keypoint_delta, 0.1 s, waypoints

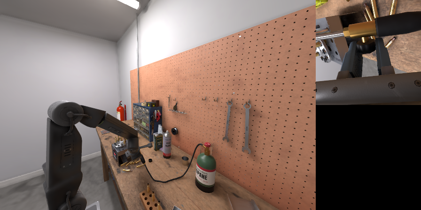R -151 426 620, -13 76 64, 51 61 -61, 24. Camera 1446, 0 16 99, 100 0 0

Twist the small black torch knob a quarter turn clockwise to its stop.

R517533478479445526447426564
